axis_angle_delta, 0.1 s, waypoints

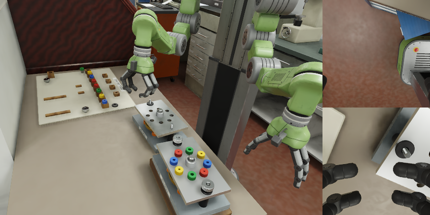R 493 -13 108, 13 5 -99, -32 95 0, 37, tips 19 -27 131, 18 26 131, -18 26 130, -18 -26 130. L 358 467 72, 0 0 -100, 0 -100 0, 126, tips 18 74 147, 18 -74 147, -18 -74 147, -18 74 147. Base. Camera 914 590 520, -57 -63 -53, -77 64 7

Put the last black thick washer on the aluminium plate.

right position: 0.4 -0.8 -0.2; rotation: -0.01 0.01 1.00 10.0; gripper: 3.6; thumb: 0.0 0.0 0.0; middle: 0.0 0.0 0.0; ring: 0.0 0.0 0.0
left position: 0.0 -0.1 0.0; rotation: 0.77 -0.64 0.06 0.1
base: 0.0 0.0 0.0
